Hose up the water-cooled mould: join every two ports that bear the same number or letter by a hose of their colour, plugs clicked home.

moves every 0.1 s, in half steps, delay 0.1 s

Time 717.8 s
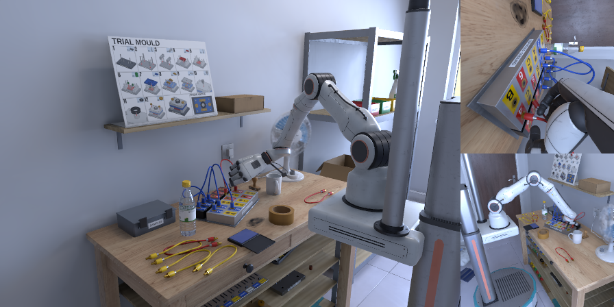C515 R502644649436563544443500418013t524542655i524592657m509562605r486557594l470556585e585521587

R504494495
R508488493m499500502
R511480491m499500501
R515472490m500500499
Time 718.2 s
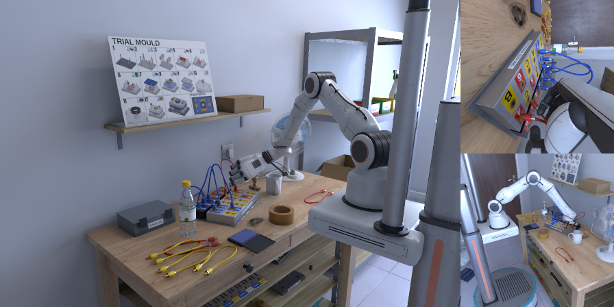C515 R503642648436563544443500418013t524542655i524591656m509562607r486557594l470556585e586520587

R517462489
R518454488
R520442487
R517438486
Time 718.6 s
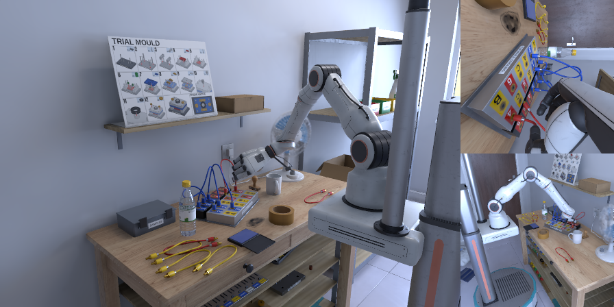C515 R507633646436563544443500418013t524542655i524591656m509562606r486557594l470556585e588513583

R509460491
hold
hold
hold
